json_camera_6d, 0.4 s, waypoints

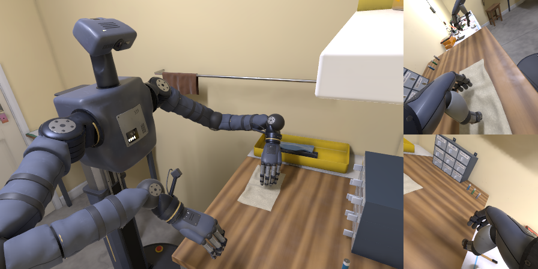R 23 294 657, 26 82 51, 91 -2 -42, 34, tips 15 23 124, 21 71 125, 4 71 125, -12 72 121, -28 74 109. L 255 169 974, 1 90 44, 30 -43 85, 67, tips 15 -7 124, 21 -88 126, 4 -89 125, -13 -89 122, -28 -91 109. Base. Camera 768, -8 -89 -44
{"right": {"position": [0.023, 0.294, 0.657], "rotation": [0.331, -0.574, 0.749, 0.907, -0.025, -0.420], "gripper": 0.034, "thumb": [0.015, 0.023, 0.124], "index": [0.021, 0.071, 0.125], "middle": [0.004, 0.071, 0.125], "ring": [-0.012, 0.072, 0.121], "little": [-0.028, 0.074, 0.109]}, "left": {"position": [0.255, 0.169, 0.974], "rotation": [-0.955, -0.122, 0.270, 0.296, -0.427, 0.854], "gripper": 0.067, "thumb": [0.015, -0.007, 0.124], "index": [0.021, -0.088, 0.126], "middle": [0.004, -0.089, 0.125], "ring": [-0.013, -0.089, 0.122], "little": [-0.028, -0.091, 0.109]}, "base": [0.000, 0.000, 0.000]}

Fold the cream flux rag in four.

{"right": {"position": [0.023, 0.294, 0.657], "rotation": [0.331, -0.574, 0.749, 0.907, -0.025, -0.420], "gripper": 0.034, "thumb": [0.015, 0.023, 0.124], "index": [0.021, 0.071, 0.125], "middle": [0.004, 0.071, 0.125], "ring": [-0.012, 0.072, 0.121], "little": [-0.028, 0.074, 0.109]}, "left": {"position": [0.269, 0.155, 0.993], "rotation": [-0.937, -0.149, 0.317, 0.350, -0.423, 0.836], "gripper": 0.058, "thumb": [0.015, -0.013, 0.124], "index": [0.021, -0.083, 0.125], "middle": [0.004, -0.086, 0.125], "ring": [-0.013, -0.084, 0.122], "little": [-0.027, -0.088, 0.109]}, "base": [0.000, 0.000, 0.000]}
